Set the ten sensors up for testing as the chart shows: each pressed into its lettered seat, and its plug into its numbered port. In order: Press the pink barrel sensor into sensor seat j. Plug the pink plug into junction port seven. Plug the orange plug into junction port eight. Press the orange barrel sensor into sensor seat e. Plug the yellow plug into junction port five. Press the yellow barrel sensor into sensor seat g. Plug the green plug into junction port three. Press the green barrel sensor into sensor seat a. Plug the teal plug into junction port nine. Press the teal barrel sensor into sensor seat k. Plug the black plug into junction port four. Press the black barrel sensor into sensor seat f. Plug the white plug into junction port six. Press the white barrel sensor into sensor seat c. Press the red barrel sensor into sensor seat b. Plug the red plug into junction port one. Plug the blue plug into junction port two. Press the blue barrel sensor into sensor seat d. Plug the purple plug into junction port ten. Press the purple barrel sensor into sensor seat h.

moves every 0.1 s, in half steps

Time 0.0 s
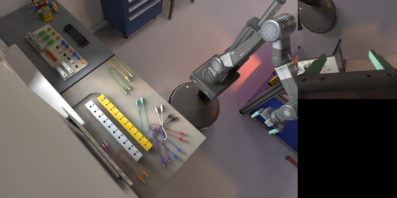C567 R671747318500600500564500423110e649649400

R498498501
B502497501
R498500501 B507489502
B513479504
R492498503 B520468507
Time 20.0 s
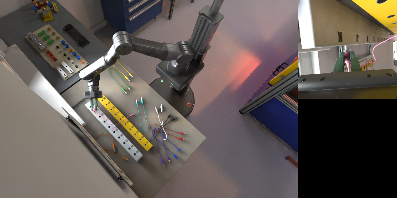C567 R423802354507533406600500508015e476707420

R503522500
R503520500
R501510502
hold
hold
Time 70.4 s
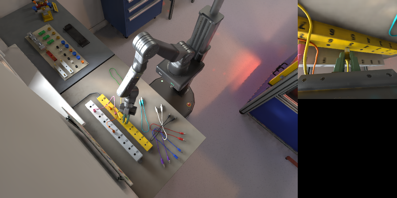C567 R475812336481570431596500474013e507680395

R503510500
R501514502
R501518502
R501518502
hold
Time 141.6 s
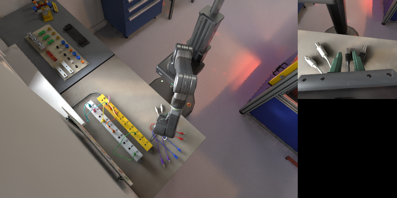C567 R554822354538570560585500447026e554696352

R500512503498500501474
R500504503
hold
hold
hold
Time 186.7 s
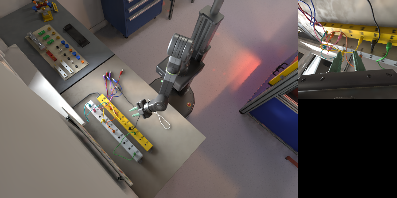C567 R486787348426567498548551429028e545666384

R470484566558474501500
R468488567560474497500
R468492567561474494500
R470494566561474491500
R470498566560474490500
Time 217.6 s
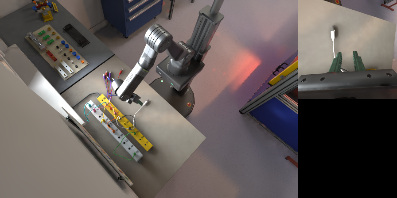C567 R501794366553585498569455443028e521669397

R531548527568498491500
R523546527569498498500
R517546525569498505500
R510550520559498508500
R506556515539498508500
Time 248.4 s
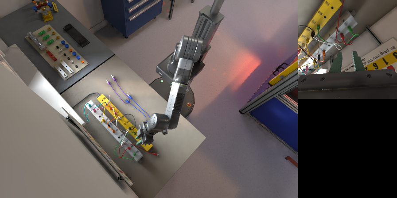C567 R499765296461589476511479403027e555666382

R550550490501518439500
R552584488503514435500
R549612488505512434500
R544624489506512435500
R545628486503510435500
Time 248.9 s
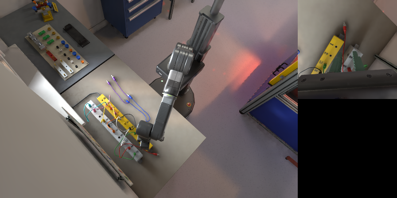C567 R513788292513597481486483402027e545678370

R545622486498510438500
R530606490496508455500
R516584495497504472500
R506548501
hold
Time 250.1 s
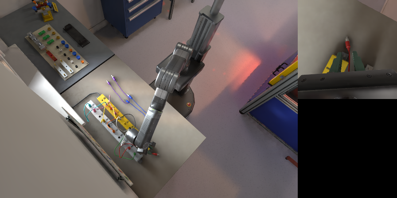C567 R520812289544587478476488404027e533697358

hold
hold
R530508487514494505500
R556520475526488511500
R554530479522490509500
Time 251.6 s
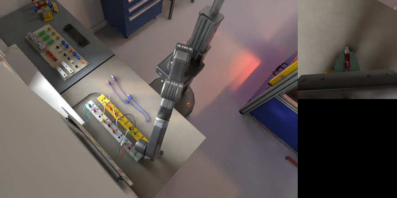C567 R529824285540591493482500402012e541707350

R501496502
R501484502
R500468503
R500448503
R500438503
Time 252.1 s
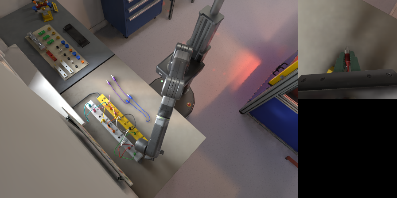C567 R529818285540591493482500402013e541703352

R500456503
R500482503
hold
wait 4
R500496503
hold
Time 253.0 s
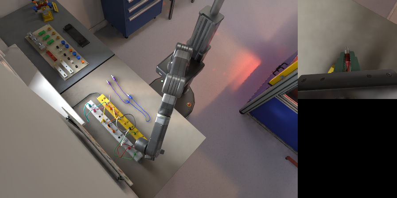C567 R529812285540591493482500402013e542700353

hold
hold
R494466505500500510500
R486432508503502523500
R481396512504502535500
R477380513503504540500
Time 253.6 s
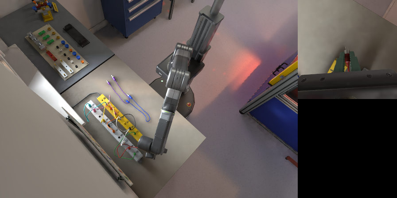C567 R527800286527596494481499402013e547690358

R474368512498504544500
R472368516498506547500
R468372524500510553500
R464386532502512559500
R459430536506512564500
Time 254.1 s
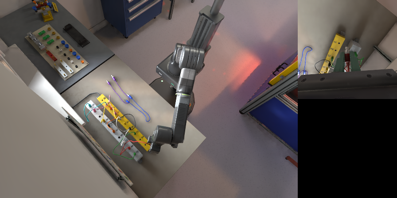C567 R519767291482598493477489403013e559671374

R458484534511510567500
R463550528518504564500
R471598525522498556500
R479622521522492549500
R489626518521488541500
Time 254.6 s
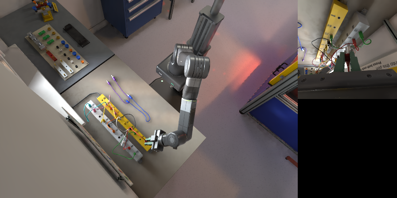C567 R510781298435575507481493402013e565680364

R498626517517486532500
R504622515511486524500
R503596510505490514500
R500564507
R499530506
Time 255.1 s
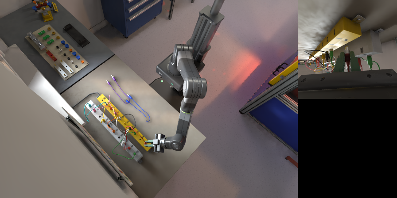C567 R510807300421561507491500400013e566699349

R501510504
hold
hold
R500502500
R500508500501500502500
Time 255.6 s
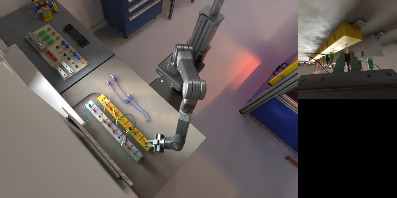C567 R510810300421561507491499400013e566700349

R500510500
R498510501
R500510503
R500510503
R501508502
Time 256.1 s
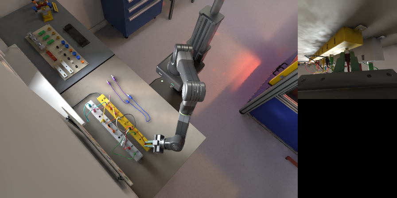C567 R510813300420560508491500400013e566703347

hold
hold
R501508502
R501514502
R501516502
R501518502
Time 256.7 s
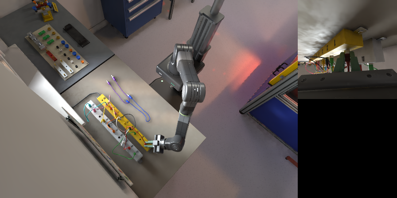C567 R510814300420559508491500400013e566705346

hold
hold
R501502502
R501496502
R501494502
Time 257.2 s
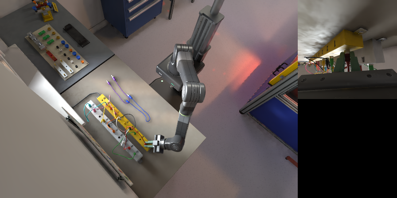C567 R510815300420560508491500400013e566704346

hold
R501494502
hold
R501494502500500500514
R501494502500500500513
hold
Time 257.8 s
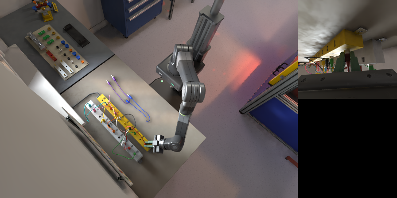C567 R510814300421561508491501400013e566704347

hold
R501494502
hold
R502496503
R520476500
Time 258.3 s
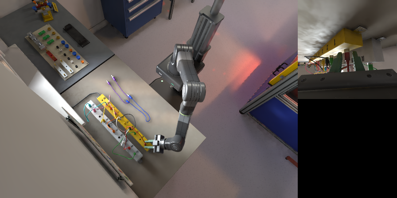C567 R511813300421561508491500400026e566703347

R542450499
R556422500504498499500
R554408509512492499500
R523416527529480495500
R489436548545470493500
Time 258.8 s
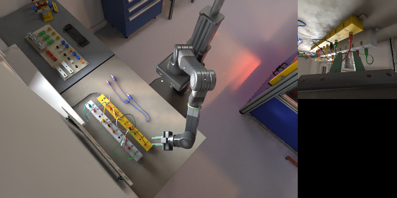C567 R521793303421561508501515401026e574690355

R466452558552466493500
R464458562554464492500
R464464565556462490500
R465468567556462490500
R465476567554464492500
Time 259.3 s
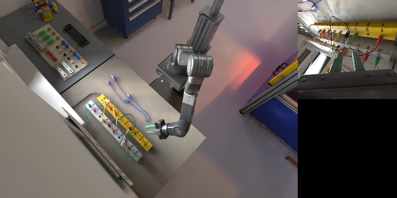C567 R511784320423562512535558427026e568677366

R464482565553464490500
R464490565554466489500
R465496567556466488500
R467504565555466486500
R467510565556466485500
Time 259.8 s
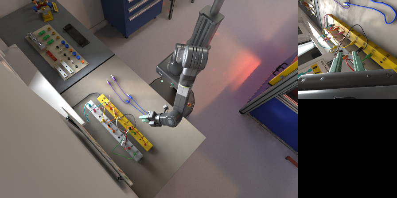C567 R502783336425563519559577478026e561671373

R466516564555468483500
R466522564554468482500
R468528564555470480500
R468532564554470479500
R468536564555470476500
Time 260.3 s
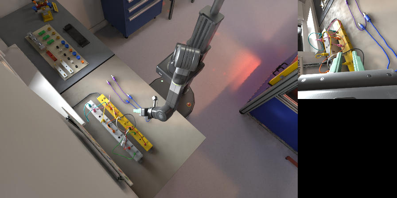C567 R493791353429564530571562534026e553672373

R471538565553470474500
R474542565552470473500
R475544567551470471500
R478546567550470470500
R482550566547472469500
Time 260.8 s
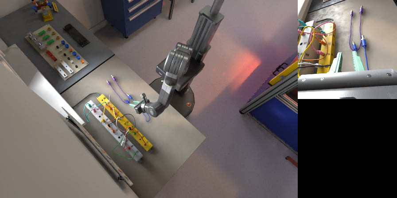C567 R486803370436564543566517573026e542679370

R489554551535480476500
R494554532521488484500
R501536514
R502512506502498499500
hold
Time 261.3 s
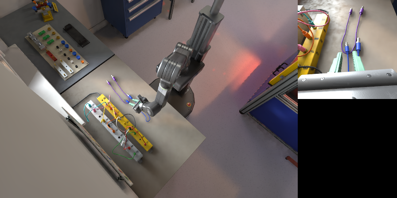C567 R485812376439564546560500580026e535686366

hold
R478510517499498498493
R456522531499496498500
R454530535500496500500
R467530525
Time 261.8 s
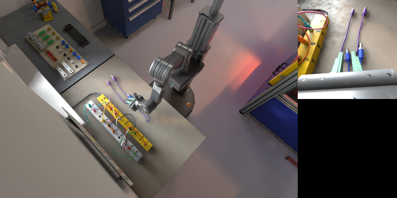C567 R478816380438565545559500581019e527689368

R484532515
R496534505
R501526502
R500512500
R501504502
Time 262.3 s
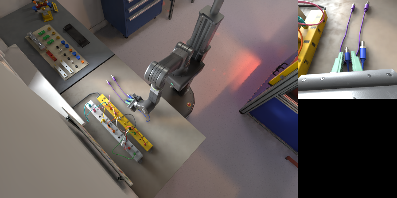C567 R476823382438564545558500581019e521696366

hold
hold
R501502502499500498491
R501502502499500498491
R501504502499500498491
hold
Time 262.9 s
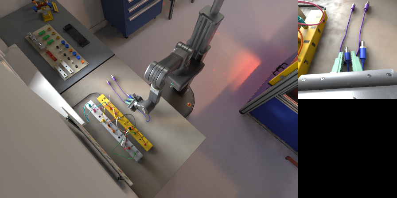C567 R476823382438564545558500581014e521696366

R501502502499500498493
R501502502499500498493
R501498502502500499494
R501486502
R501468502
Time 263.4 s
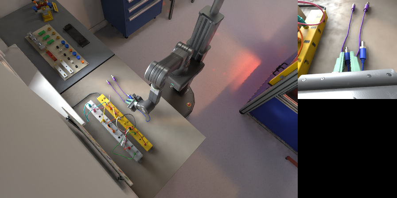C567 R476822382438564545558499581013e522695366

R502446503
R501440502
R501462502
hold
hold
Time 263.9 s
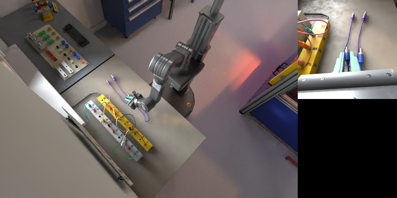C567 R476812382438564545558499581013e526686371

hold
R500498503
hold
hold
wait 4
R502500499
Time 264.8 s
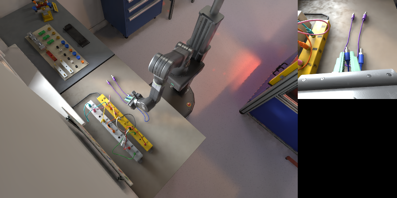C567 R476812382438564545558499581013e526686371

hold
hold
hold
R504468492486504505500
R507434482472508513500
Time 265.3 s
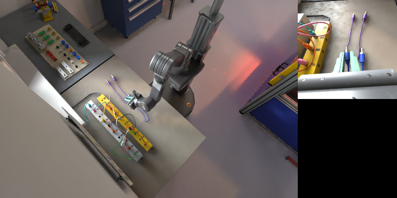C567 R476808380437565542560506580013e527684372

R512402476462512519500
R518386474453514521500
R525376476447514523500
R528376481444514522500
R534378479442516519500
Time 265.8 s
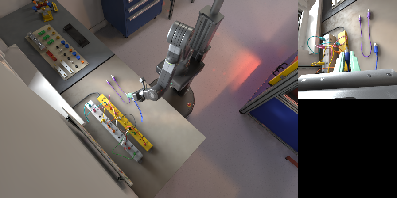C567 R481780374429567522563547562013e545660395

R539382475439514516500
R545388466437512513500
R549394458434510510500
R553400444434506505500
R559404435434504502500
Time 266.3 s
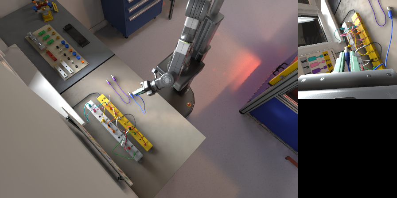C567 R493751364423563491561577517013e564647424

R563410424436502498500
R567416419441498495500
R570422414442496489500
R575432410442498484500
R575462408443504475500
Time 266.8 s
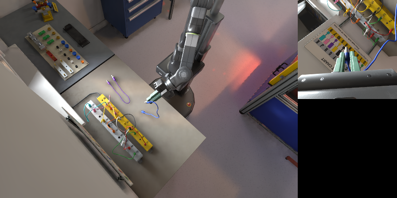C567 R514728340428554456568567470013e570645439

R569500410450508468500
R547552419462516463500
R523596437477522463500
R500624457490524467500
R486632478498526471500
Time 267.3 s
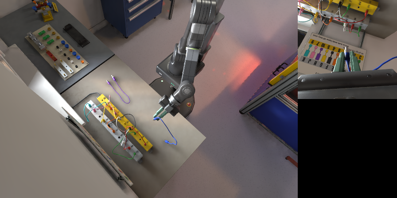C567 R522748324437563454575534443013e568648418

R479630489501528474500
R477628493499530476500
R470626490495534476500
R461622482492538476500
R447604463483538478500
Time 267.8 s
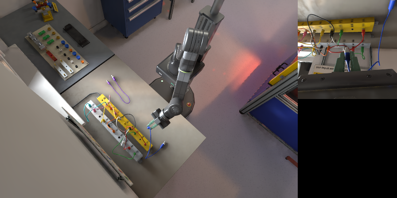C567 R514782319441575470559515421013e560661388

R437590447478538481500
R441592452480532487500
R456598465485522494500
R478582484490510497500
R495558496
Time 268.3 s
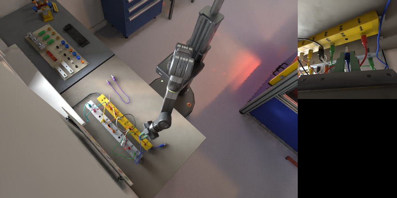C567 R502806309441576473541500409013e548680367

R502528503
hold
hold
hold
hold
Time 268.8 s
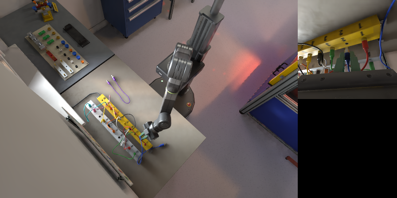C567 R502808310441576473542500409013e546682365

hold
hold
R498496501
hold
hold
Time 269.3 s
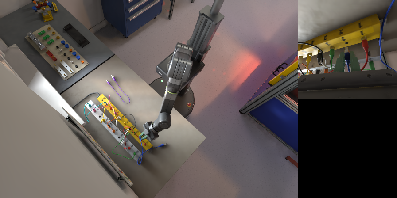C567 R502808309441576473542500409013e546682365

hold
R502508503
R502516503
R501518502502500499500
R501512502
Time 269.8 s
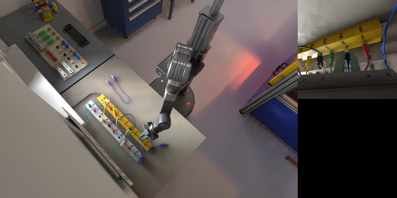C567 R502811310441576473542500409013e546684364

R501512502
R500512503
hold
hold
hold
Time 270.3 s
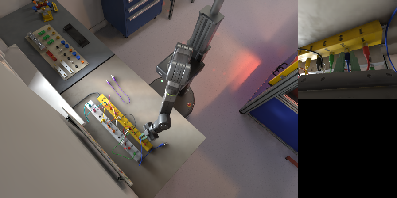C567 R503812309441576473542500409013e545685363

R501510502
R501516502
R501518502
R500518503
hold
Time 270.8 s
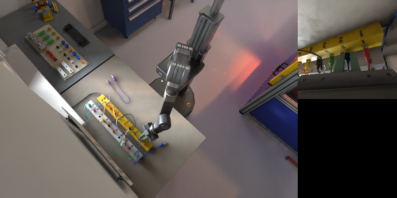C567 R503814309441576473542500409013e545687362

hold
R501504502
R502498503
R502496503
hold
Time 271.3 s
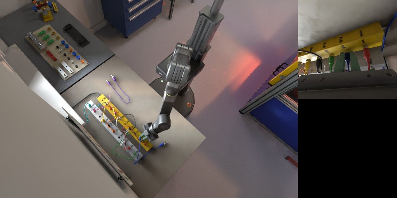C567 R503814309442577473542500409013e545686362

hold
R502496503499500498515
hold
R502496503500500500500
hold
hold
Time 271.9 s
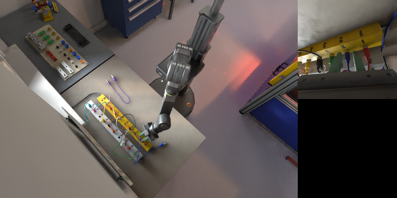C567 R503813310442577473542500409028e545686362

hold
R506482505
R524454512
R539420518
R544396522500502503500
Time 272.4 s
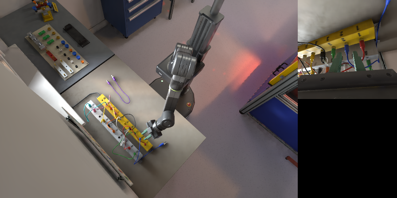C567 R508802312442577473542500409028e550679367

R536388518505506506500
R524398515512514509500
R524420515521518504500
R537442519530518497500
R551468524536518485500
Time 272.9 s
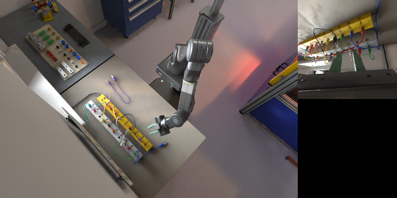C567 R516781315437577490532513406028e566666379

R557494525539518473500
R558520516541516459500
R557540502540514447500
R550554487536512438500
R539562473526510432500
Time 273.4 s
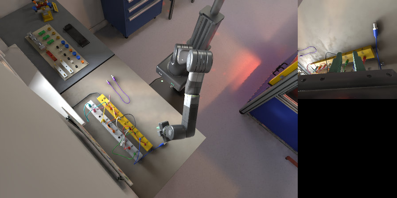C567 R532788316478593528531534411028e566673370

R524564459518508428500
R514564449510504427500
R508562444500500427500
R502558440491498429500
R498556448488498438500
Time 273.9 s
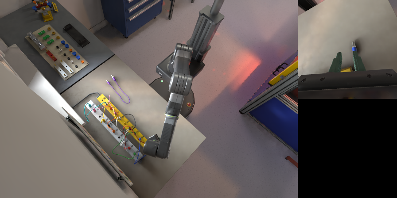C567 R535804302537587531547511412028e549696353

R496560465487498457500
R498550484492498476500
R499526496496500491500
hold
hold
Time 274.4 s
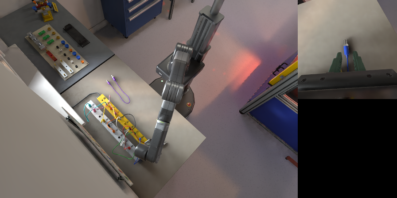C567 R535812298550582528549500413028e542709349

hold
hold
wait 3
R520524520500494500500
R539546531500490500500
R532550526
